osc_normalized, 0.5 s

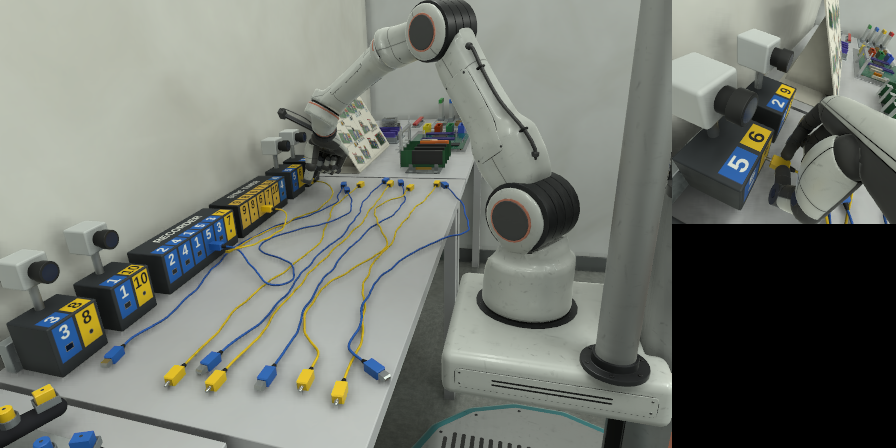R 663 -443 33, 35 3 -93, 5 -100 -1, 1, tips 24 51 154, 26 82 157, 9 64 89, -14 61 79, -31 59 72. Base. Camera 86 826 429, 35 -87 -36, -94 -34 -8

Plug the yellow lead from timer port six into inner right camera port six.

[0.053, 0.008, 0.009, -0.009, 0.070, -0.056, 1.00, 0.000, 0.000, 0.000, 0.000, 0.000, 0.000, 0.000, 0.000, 0.000, 0.000, 0.000, 0.000, 0.000, 0.000, 0.000, 0.000, 0.000, 0.000]
